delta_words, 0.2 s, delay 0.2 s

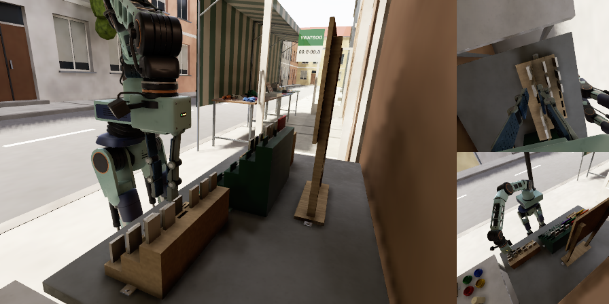R -119 221 471, 1 100 1, -92 0 40, 24. Base. Camera 422, 1 29 96, 100 -4 0

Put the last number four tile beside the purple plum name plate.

R left 15 down 42 near 35 tipnear 1 B500500500
